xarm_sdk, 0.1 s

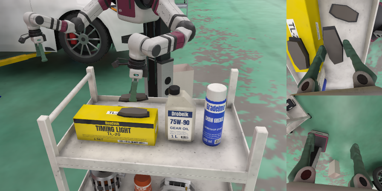R 562 -212 981, 0 0 -100, 0 -100 0, 100. L 390 460 952, 14 -10 -98, -56 -83 0, 49. Camera 839 1186 1404, -50 -73 -47, -81 59 -5
right.set_servo_cartesian([562.1, -211.6, 980.8, 179.9, 0.0, 0.0])
right.set_gripper_position(850)
left.set_servo_cartesian([389.8, 459.9, 952.0, 179.8, -10.0, -33.8])
left.set_gripper_position(415)

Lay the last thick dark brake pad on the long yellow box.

right.set_servo_cartesian([562.0, -211.7, 980.7, 180.0, 0.0, 0.0])
left.set_servo_cartesian([435.6, 458.3, 981.8, 179.8, -10.0, -27.8])
left.set_gripper_position(334)
